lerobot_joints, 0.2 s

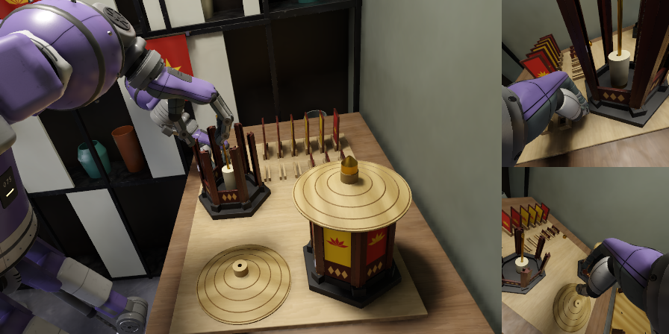R joints 130 31 -94 121 -112 81 -97, 462 -7 284, 0 0 -100, 99 17 0, 34, tips 15 22 124, 21 72 125, 4 71 125, -12 72 122. L joints 95 76 -112 124 16 -39 100, 423 247 30, 4 -27 -96, -99 -13 -1, 0, tips 13 -47 122, 16 -54 126, 6 -44 65, -10 -42 58. Torso joints 459. Base. Camera 588 -562 564, -8 84 -54, 99 0 -15
{"right_j1.pos": 129.6, "right_j2.pos": 31.2, "right_j3.pos": -93.7, "right_j4.pos": 120.9, "right_j5.pos": -111.9, "right_j6.pos": 81.1, "right_j7.pos": -97.1, "right_grip.pos": 36, "right_thumb_x.pos": 14.6, "right_thumb_y.pos": 22.3, "right_thumb_z.pos": 123.9, "right_index_x.pos": 20.9, "right_index_y.pos": 71.8, "right_index_z.pos": 125.2, "right_middle_x.pos": 4.1, "right_middle_y.pos": 71.5, "right_middle_z.pos": 124.9, "right_ring_x.pos": -12.4, "right_ring_y.pos": 72.3, "right_ring_z.pos": 121.7, "left_j1.pos": 95.0, "left_j2.pos": 75.8, "left_j3.pos": -112.1, "left_j4.pos": 123.7, "left_j5.pos": 16.4, "left_j6.pos": -38.9, "left_j7.pos": 99.7, "left_grip.pos": 0, "left_thumb_x.pos": 12.7, "left_thumb_y.pos": -46.7, "left_thumb_z.pos": 121.9, "left_index_x.pos": 16.0, "left_index_y.pos": -54.4, "left_index_z.pos": 126.4, "left_middle_x.pos": 6.3, "left_middle_y.pos": -43.7, "left_middle_z.pos": 65.4, "left_ring_x.pos": -9.9, "left_ring_y.pos": -42.1, "left_ring_z.pos": 57.9, "t1.pos": 459.2, "forward.pos": 0.0, "left.pos": 0.0, "turn_left.pos": 0.0}

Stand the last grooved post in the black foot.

{"right_j1.pos": 129.6, "right_j2.pos": 31.7, "right_j3.pos": -93.7, "right_j4.pos": 121.3, "right_j5.pos": -111.9, "right_j6.pos": 81.0, "right_j7.pos": -97.2, "right_grip.pos": 36, "right_thumb_x.pos": 14.6, "right_thumb_y.pos": 22.0, "right_thumb_z.pos": 123.9, "right_index_x.pos": 20.9, "right_index_y.pos": 71.9, "right_index_z.pos": 125.2, "right_middle_x.pos": 4.1, "right_middle_y.pos": 71.8, "right_middle_z.pos": 124.7, "right_ring_x.pos": -12.4, "right_ring_y.pos": 72.0, "right_ring_z.pos": 121.7, "left_j1.pos": 92.9, "left_j2.pos": 73.6, "left_j3.pos": -111.1, "left_j4.pos": 126.7, "left_j5.pos": 13.5, "left_j6.pos": -44.0, "left_j7.pos": 104.8, "left_grip.pos": 0, "left_thumb_x.pos": 18.0, "left_thumb_y.pos": -67.5, "left_thumb_z.pos": 111.5, "left_index_x.pos": 22.6, "left_index_y.pos": -22.9, "left_index_z.pos": 110.7, "left_middle_x.pos": 6.2, "left_middle_y.pos": -44.0, "left_middle_z.pos": 63.8, "left_ring_x.pos": -9.9, "left_ring_y.pos": -42.6, "left_ring_z.pos": 56.8, "t1.pos": 459.1, "forward.pos": -0.2, "left.pos": -0.2, "turn_left.pos": 0.0}
